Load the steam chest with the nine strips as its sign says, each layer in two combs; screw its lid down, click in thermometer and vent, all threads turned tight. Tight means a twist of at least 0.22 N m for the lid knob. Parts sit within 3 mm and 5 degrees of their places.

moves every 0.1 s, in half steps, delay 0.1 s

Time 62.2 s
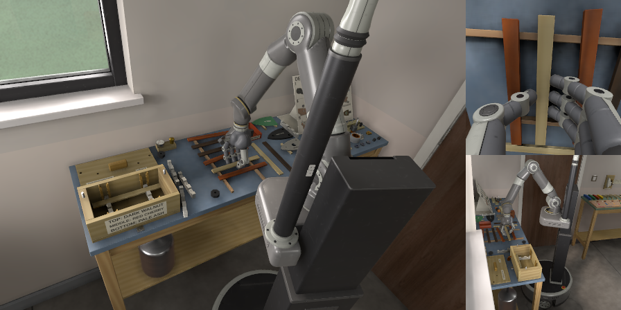C539 R529709495502600497449504586019t500477675i530519678m500519678r470519678e561556455

R500482500
R502470499
R502462499
R500460500
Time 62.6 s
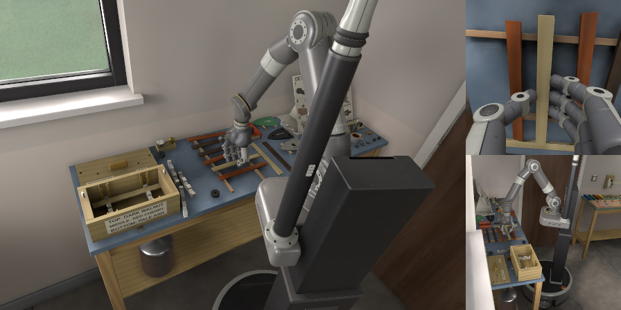C539 R529705495502600497449503586018t500478675i530519678m500519678r470519678e562554453

R498462501
R500476500
hold
R501500502
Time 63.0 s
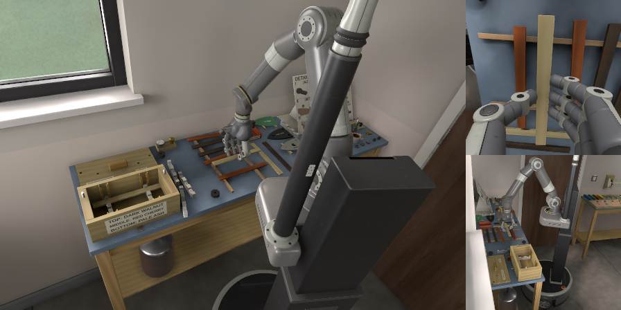C539 R529698495502600497449503586018t500478675i530519678m500519678r470519678e565551448

hold
hold
hold
R495480496
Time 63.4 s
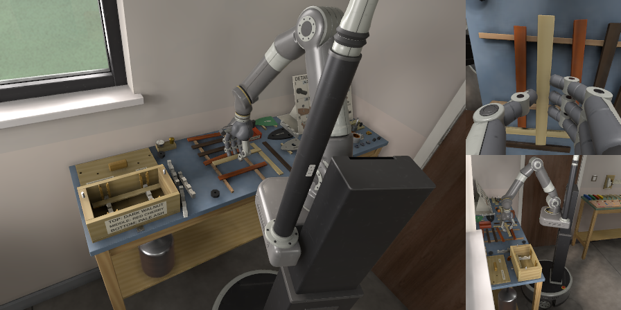C539 R530698495502600497449504586018t500478675i530519678m500519678r470519678e565551448

R487460489497500499500
R467452472494500497500
R445456457493500495500
R429464448490500494500
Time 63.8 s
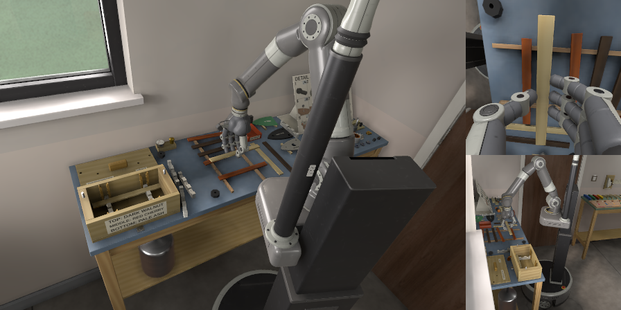C539 R525689491503600494449507586018t500478675i530519678m500519678r470519678e566548444

R422470440487500493500
R421476438487500493500
R420478436487502493500
R421480438487502493500
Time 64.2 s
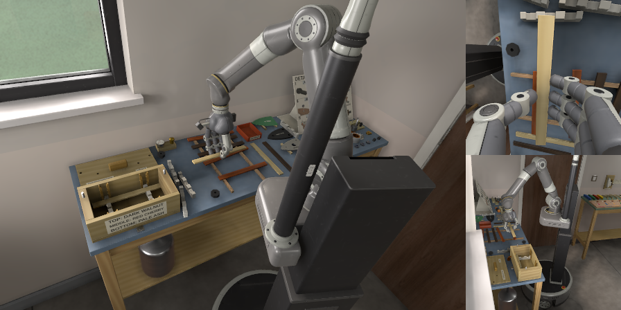C539 R508683478508599486450516585018t500478675i530519678m500519678r470519678e560549441

R419480439487500493500
R421480438487500493500
R420478436487500493500
R420478436487500493500
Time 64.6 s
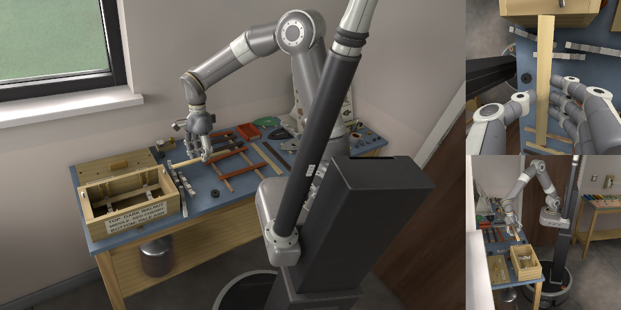C539 R490678464514596477452527583018t500478675i530519678m500519678r470519678e551552441

R421480438487500493500
R421480438487500493500
R421480438487502493500
R421480438488502495500
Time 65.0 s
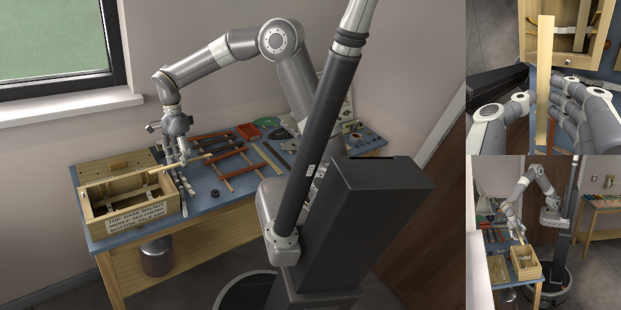C539 R473674450520593468454537580018t500478675i530519678m500519678r470519678e540558442

R421480438488500495500
R420480436486500494500
R420482436486502494500
R421488438487502493500
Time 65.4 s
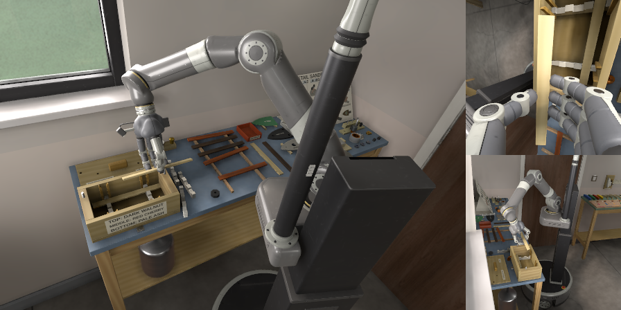C539 R455669435524588460456547577018t500478675i530519678m500519678r470519678e528567442

R423496437487500493500
R431522444490500494500
R444544455491500496500
R469552476
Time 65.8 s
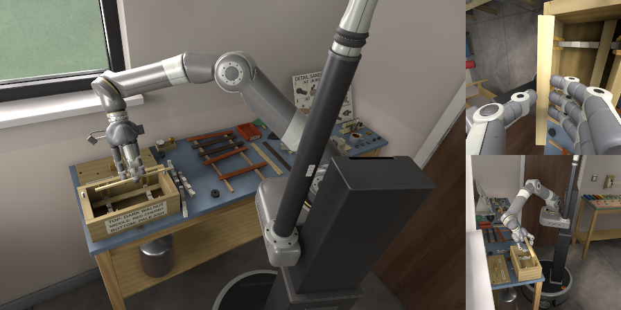C539 R438672421529583452459556572018t500478675i530519678m500519678r470519678e511585439

R490548494498502501500
R501528502
hold
hold
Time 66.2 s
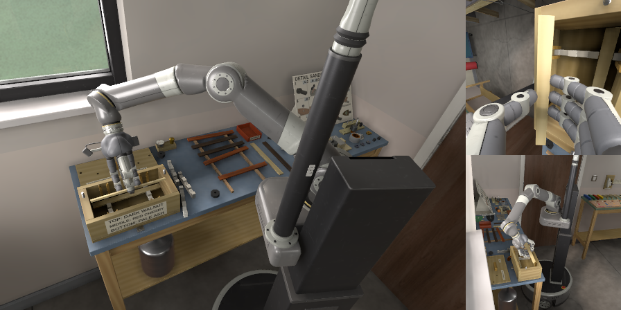C539 R437679420529582451460557572018t500478675i530519678m500519678r470519678e508590439

hold
R502522499497500499500
R502548499494500497500
R502562499491500496500
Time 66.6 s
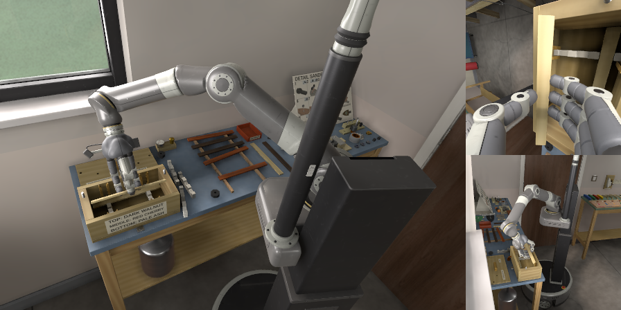C539 R437682420529581450460558571018t500478675i530519678m500519678r470519678e508590440

R502564499491500496500
R504558495495500498500
R505550493
R505540493
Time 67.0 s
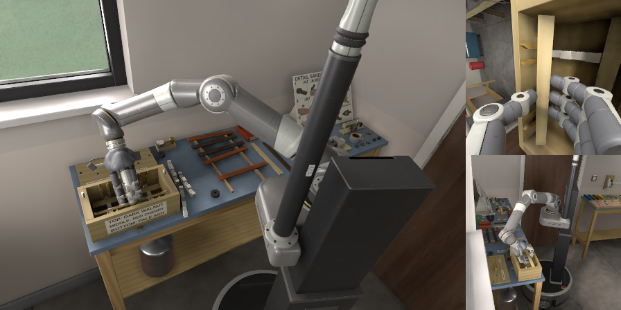C539 R437695419531578446462563568018t500478675i530519678m500519678r470519678e505600442

R504532495
R503526496
R504520498503500501500
R502512499507500505500
